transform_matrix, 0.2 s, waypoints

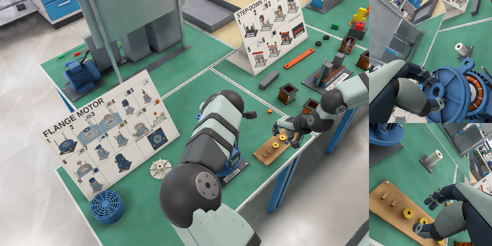R 454 -287 80, 0 0 -100, 99 -13 0, 36, tips 12 15 104, 20 64 105, 5 64 105, -8 34 55. L 563 -62 255, 0 0 -100, -88 48 0, 24, tips 12 -19 104, 20 -56 105, 5 -56 105, -9 -35 48. Base. Camera 179 297 902, 53 -35 -77, -64 -76 -10
right matrix: 0.129 0.992 -0.001 0.454 0.992 -0.129 -0.004 -0.287 -0.004 0.000 -1.000 0.080; gripper: 0.036; thumb: 0.012 0.015 0.104; index: 0.020 0.064 0.105; middle: 0.005 0.064 0.105; ring: -0.008 0.034 0.055
left matrix: -0.477 -0.879 -0.004 0.563 -0.879 0.477 -0.002 -0.062 0.003 0.003 -1.000 0.255; gripper: 0.024; thumb: 0.012 -0.019 0.104; index: 0.020 -0.056 0.105; middle: 0.005 -0.056 0.105; ring: -0.009 -0.035 0.048
base: 0.000 0.000 0.000

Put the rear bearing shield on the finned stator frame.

right matrix: 0.128 0.992 -0.001 0.454 0.992 -0.128 -0.005 -0.287 -0.005 0.000 -1.000 0.081; thumb: 0.012 0.015 0.105; index: 0.020 0.065 0.105; middle: 0.006 0.065 0.105
left matrix: -0.492 -0.871 0.002 0.565 -0.871 0.492 -0.008 -0.079 0.006 -0.006 -1.000 0.251; gripper: 0.009; thumb: 0.014 -0.042 0.097; index: 0.019 -0.045 0.102; middle: 0.004 -0.044 0.101; ring: -0.008 -0.035 0.048
